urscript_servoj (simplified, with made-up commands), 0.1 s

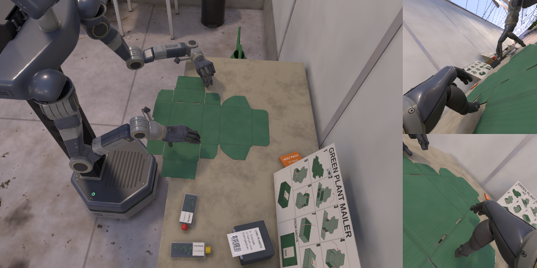R joints 68 10 -75 117 15 -67 -5, 480 -139 51, 26 8 -96, 92 30 27, 96, tips 16 -14 122, 21 106 124, 4 106 125, -13 107 122, -28 104 102. L joints 42 31 -25 57 104 -84 -100, 559 200 51, 42 -69 -59, -20 56 -80, 55, tips 16 -13 125, 23 -84 126, 6 -84 125, -10 -40 65, -21 -39 59. Torso joints 532. Base. Camera 592 -809 1119, -3 55 -83, 100 8 1
right: servoj([1.1833, 0.1787, -1.3136, 2.0486, 0.2663, -1.1652, -0.0850])
right: rq_move(0)
right: set_thumb([0.016, -0.014, 0.122])
right: set_index([0.021, 0.106, 0.124])
right: set_middle([0.004, 0.106, 0.125])
right: set_ring([-0.013, 0.107, 0.122])
right: set_little([-0.028, 0.104, 0.102])
left: servoj([0.7277, 0.5398, -0.4302, 1.0016, 1.8088, -1.4630, -1.7448])
left: rq_move(108)
left: set_thumb([0.016, -0.013, 0.125])
left: set_index([0.023, -0.084, 0.126])
left: set_middle([0.006, -0.084, 0.125])
left: set_ring([-0.010, -0.040, 0.065])
left: set_little([-0.021, -0.039, 0.059])
set_torso([0.532])
set_base([0.000, 0.000, 0.0000])

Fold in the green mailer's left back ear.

right: servoj([1.0252, 0.3576, -1.2523, 2.0145, 0.4062, -1.2479, -0.0135])
right: set_thumb([0.016, -0.012, 0.123])
left: servoj([0.6283, 0.6889, -0.4162, 0.7164, 1.9130, -1.5843, -1.9477])
left: rq_move(79)
left: set_thumb([0.015, -0.007, 0.124])
left: set_index([0.024, -0.088, 0.125])
left: set_middle([0.007, -0.088, 0.125])
left: set_ring([-0.010, -0.040, 0.066])
left: set_little([-0.021, -0.039, 0.060])
set_base([0.000, 0.000, 0.0003])
